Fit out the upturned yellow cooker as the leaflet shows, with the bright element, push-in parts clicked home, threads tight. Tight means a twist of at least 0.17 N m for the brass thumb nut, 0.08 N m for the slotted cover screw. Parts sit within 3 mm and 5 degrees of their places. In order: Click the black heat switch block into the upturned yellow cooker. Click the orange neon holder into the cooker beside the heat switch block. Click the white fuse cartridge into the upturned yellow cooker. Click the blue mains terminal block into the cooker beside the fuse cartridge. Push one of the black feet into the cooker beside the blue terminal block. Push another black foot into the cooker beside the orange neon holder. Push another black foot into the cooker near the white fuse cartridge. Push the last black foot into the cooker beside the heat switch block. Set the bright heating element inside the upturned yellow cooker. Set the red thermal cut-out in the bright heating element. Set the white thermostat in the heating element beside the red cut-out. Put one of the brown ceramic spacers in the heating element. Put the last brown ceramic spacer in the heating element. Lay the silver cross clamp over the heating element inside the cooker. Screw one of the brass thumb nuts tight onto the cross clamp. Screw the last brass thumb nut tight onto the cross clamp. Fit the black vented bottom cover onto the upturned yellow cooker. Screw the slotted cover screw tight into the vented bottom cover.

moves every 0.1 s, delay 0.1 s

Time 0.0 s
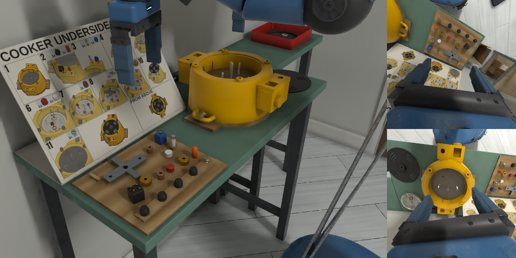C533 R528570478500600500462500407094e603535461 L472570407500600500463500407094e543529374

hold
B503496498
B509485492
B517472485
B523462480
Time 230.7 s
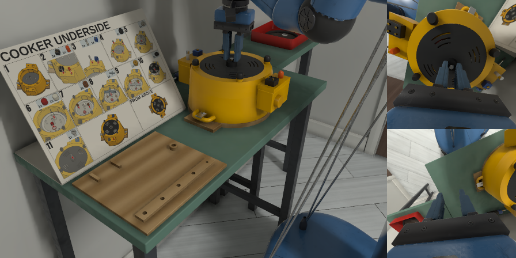C533 R576587524500600500425500434038e631549470 L523596486499600500402499518019e556546414

L500500500500442500500
L500500500500442500500
L500499500501443500500
L500499500501443500500
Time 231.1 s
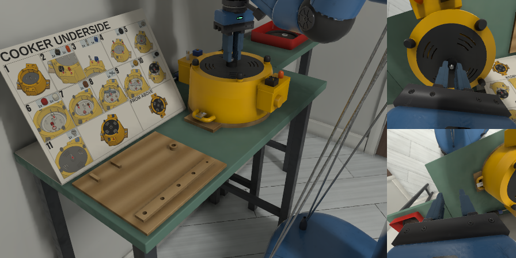C533 R575587524500600500425500434038e631549470 L523596486500600500424499435019e556546414

L500500499500442500500
L500500500500442500500
L500500500500442500500
L500500500500443500500
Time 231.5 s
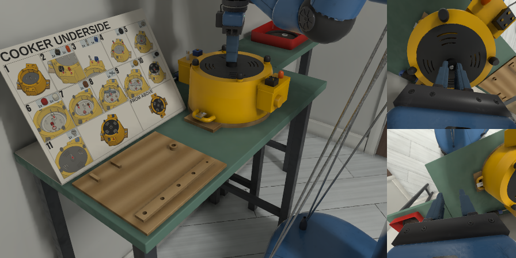C533 R576587524500600500425500434038e631549470 L523596486499600500502500400019e556546414

L500500500500443500500
L500500500500442500500
L500500500500442500500
L500500500501442500500
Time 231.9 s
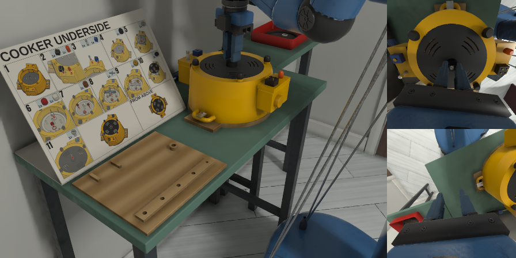C533 R576587524500600500425500434038e631549470 L523596486500600500578500438019e556546414

L500501500501442500500
L501501499500447500481
L501500500500467500500
L500500500500488500500
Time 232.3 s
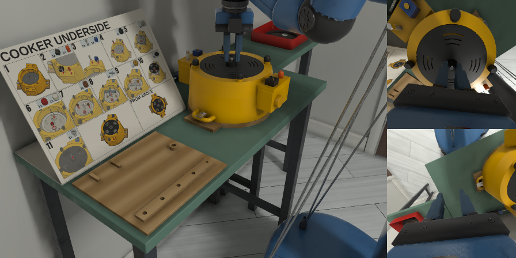C533 R575587524500600500425500434038e631549470 L523596486500600500599500517015e556546414

hold
hold
hold
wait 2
L500500500500525500500
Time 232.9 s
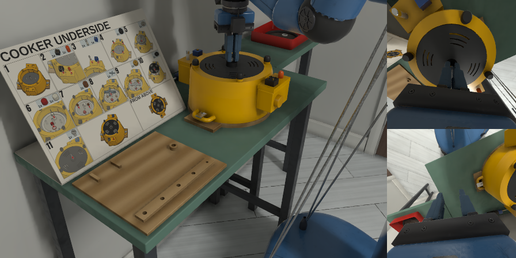C533 R576587524500600500425500434038e631549470 L523596486500600500598500518009e556546414

L500500500500550500500
L500500500500557500500
L500500500500558500500
L500500500500558500500
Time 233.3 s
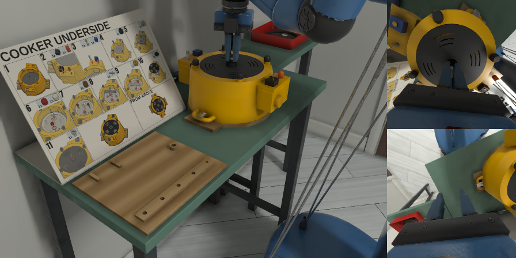C533 R576587524500600500425500434038e631549470 L523596486500600500587500450009e556546414

L500500500500558500500
L500500500500558500500
L500500500500558500500
L500500500500558500500
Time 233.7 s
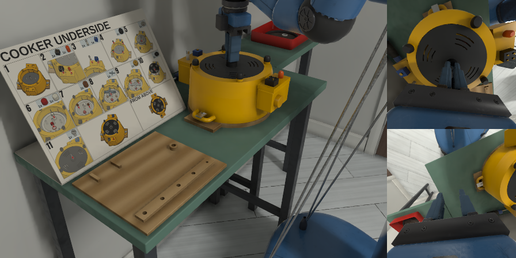C533 R576587524500600500425500434038e631549470 L523596486500600500516500401009e556546414

L500500500500558500500
L500500500500558500500
L500500500500558500500
L500500500500558500500
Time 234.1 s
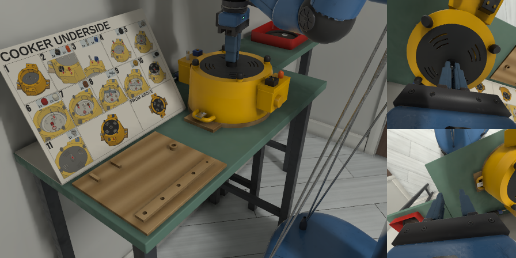C533 R576587524500600500425500434038e631549470 L523596486500600500433500426009e556546414

L500500500500558500500
L500500501500557500500
L500500501500558500500
L500500501500558500500
